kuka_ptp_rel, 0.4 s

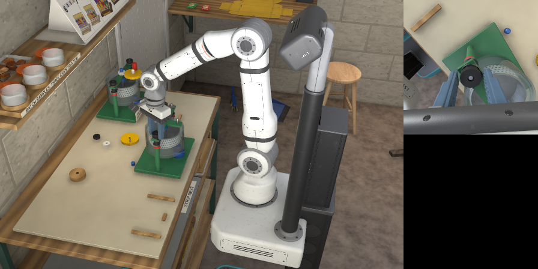R joints 8 2 125 0 52 -70, 429 -50 200, 1 0 -100, 88 -47 1, 36. Torso joints 530. Base. Camera -54 1167 1166, 20 -78 -60, -97 -26 1

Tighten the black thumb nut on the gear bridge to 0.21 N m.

PTP_REL {A1 -0.06, A2 0.05, A3 -0.11, A4 0.15, A5 -0.06, A6 -51.57}
